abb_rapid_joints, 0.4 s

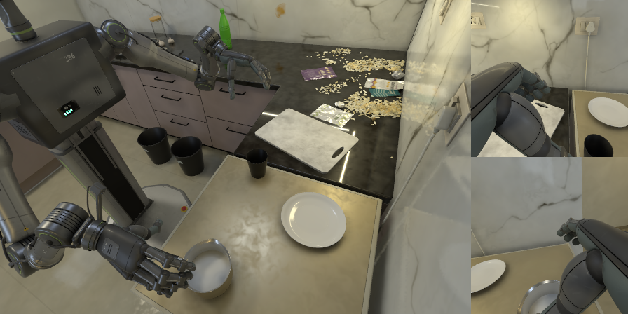R joints 23 24 116 27 -67 54, 720 -251 196, 45 59 -67, 89 -38 26, 114, tips 18 -37 129, 25 150 131, 5 150 131, -15 150 127, -36 146 103. L joints 29 39 130 33 -88 67, 655 300 281, 42 -46 -78, -88 -40 -24, 108, tips 18 7 148, 25 -119 149, 5 -119 149, -15 -120 145, -33 -119 124. Torso joints 767. Camera 1014 -387 728, -39 59 -71, 88 46 -11
T_ROB_R: MoveAbsJ [23.2,24.4,115.7,26.9,-66.6,54.5], vmax, fine, tool0;
T_ROB_R: g_MoveTo 114.2;
T_ROB_R: Set_thumb [18.1,-37.4,129.5];
T_ROB_R: Set_index [24.8,149.5,130.8];
T_ROB_R: Set_middle [4.6,149.5,131.1];
T_ROB_R: Set_ring [-15.0,150.1,127.0];
T_ROB_R: Set_little [-35.7,145.7,103.2];
T_ROB_L: MoveAbsJ [28.8,39.4,130.0,32.5,-88.3,67.1], vmax, fine, tool0;
T_ROB_L: g_MoveTo 108.2;
T_ROB_L: Set_thumb [17.9,7.4,147.9];
T_ROB_L: Set_index [25.0,-118.5,149.0];
T_ROB_L: Set_middle [4.8,-118.6,149.0];
T_ROB_L: Set_ring [-14.9,-119.5,144.7];
T_ROB_L: Set_little [-33.4,-119.4,124.4];
Set_torso [766.8];

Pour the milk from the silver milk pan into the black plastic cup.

T_ROB_R: MoveAbsJ [33.4,11.1,107.5,4.3,-83.5,36.3], vmax, fine, tool0;
T_ROB_R: Set_thumb [18.2,-37.8,129.8];
T_ROB_R: Set_index [24.8,149.5,130.9];
T_ROB_R: Set_middle [4.6,149.8,130.4];
T_ROB_R: Set_ring [-15.1,150.0,127.1];
T_ROB_R: Set_little [-35.7,145.8,103.3];
T_ROB_L: MoveAbsJ [19.7,28.3,118.1,35.9,-70.7,59.6], vmax, fine, tool0;
T_ROB_L: g_MoveTo 108.0;
T_ROB_L: Set_thumb [18.1,7.5,147.8];
T_ROB_L: Set_index [25.0,-118.7,148.5];
T_ROB_L: Set_middle [4.8,-117.9,149.1];
T_ROB_L: Set_ring [-14.9,-119.3,144.7];
T_ROB_L: Set_little [-33.4,-120.0,124.4];
